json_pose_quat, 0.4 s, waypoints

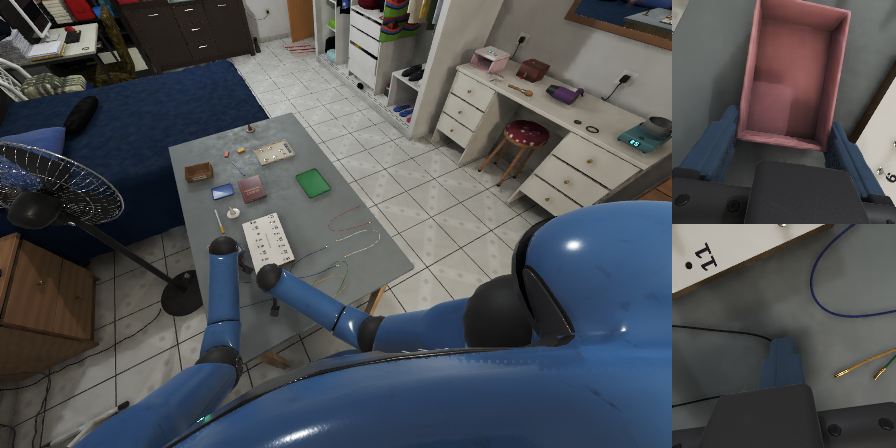R 451 60 15, 26 -2 -97, -10 -100 0, 0. L 612 223 35, 39 20 -90, 46 -89 0, 78. Base. Camera 97 -24 850, 54 -18 -82, -32 -95 0
{"right": {"position": [0.451, 0.060, 0.015], "rotation": [0.006, 0.990, -0.049, 0.129], "gripper": 0.000}, "left": {"position": [0.612, 0.223, 0.035], "rotation": [0.051, -0.947, -0.229, -0.218], "gripper": 0.078}, "base": [0.000, 0.000, 0.000]}

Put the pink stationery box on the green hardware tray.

{"right": {"position": [0.460, 0.071, 0.111], "rotation": [-0.033, 0.982, 0.081, 0.169]}, "left": {"position": [0.594, 0.234, 0.096], "rotation": [0.039, -0.957, -0.185, -0.220], "gripper": 0.070}}
